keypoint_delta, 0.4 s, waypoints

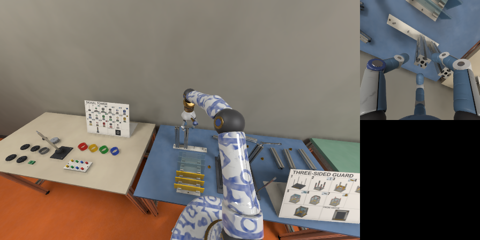R 54 599 589, 0 100 1, -99 0 16, 50, tips 0 -33 147, 29 17 146, -29 16 146. Base. Camera 854, 0 67 74, 100 0 0

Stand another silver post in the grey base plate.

R501542501494501499503500498t500500500i499500500m499501500 B500500500
